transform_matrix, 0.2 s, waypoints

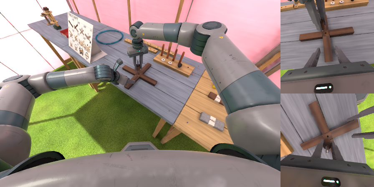R 707 -9 76, 0 0 -100, -34 94 0, 33. L 600 56 58, 51 -40 -76, -61 -79 0, 63. Base. Camera 128 -2 582, 56 -2 -83, -4 -100 0
right matrix: -0.941 -0.338 0.004 0.707 -0.338 0.941 0.004 -0.009 -0.005 0.003 -1.000 0.076; gripper: 0.033
left matrix: 0.607 -0.608 0.512 0.600 -0.462 -0.794 -0.396 0.056 0.647 0.004 -0.762 0.058; gripper: 0.063
base: 0.000 0.000 0.000

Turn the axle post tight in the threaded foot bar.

right matrix: -0.941 -0.338 0.004 0.704 -0.338 0.941 0.004 -0.010 -0.005 0.003 -1.000 0.076; gripper: 0.023
left matrix: 0.607 -0.608 0.512 0.598 -0.462 -0.794 -0.395 0.057 0.647 0.003 -0.763 0.051
